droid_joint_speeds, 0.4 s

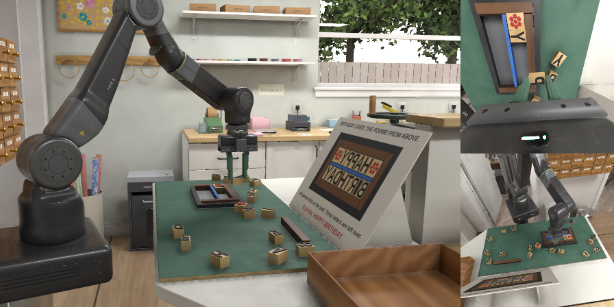R joints -13 40 81 0 58 -63, 584 51 89, 1 0 -100, 97 -24 1, 33. Torso joints 482. Camera -27 -1054 355, 46 87 -16, 88 -47 0

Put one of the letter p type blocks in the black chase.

[-0.30, 0.01, 0.09, -0.01, -0.10, 0.44, 0.77, 0.000]
